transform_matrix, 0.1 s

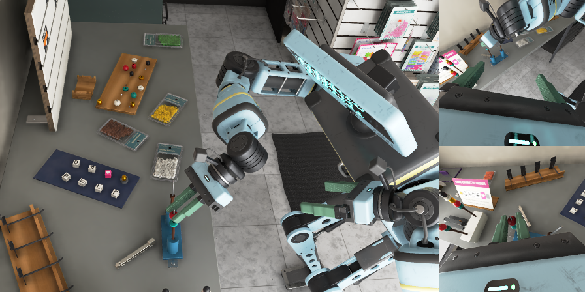R 659 96 966, 79 20 -58, 24 -97 -1, 18. L 378 191 1072, 60 -62 -50, -79 -53 -29, 110. Base. Camera 830 684 1832, -27 -64 -72, -95 28 11
right matrix: 0.564 0.240 0.790 0.659 0.132 -0.971 0.202 0.096 0.815 -0.010 -0.579 0.966; gripper: 0.018
left matrix: 0.081 -0.793 0.604 0.378 -0.572 -0.533 -0.623 0.191 0.816 -0.295 -0.497 1.072; gripper: 0.110
base: 0.000 0.000 0.000

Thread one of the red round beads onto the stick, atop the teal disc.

right matrix: 0.564 0.241 0.790 0.658 0.132 -0.970 0.202 0.096 0.815 -0.010 -0.579 0.952; gripper: 0.012
left matrix: 0.081 -0.793 0.604 0.378 -0.572 -0.533 -0.623 0.191 0.816 -0.295 -0.496 1.072
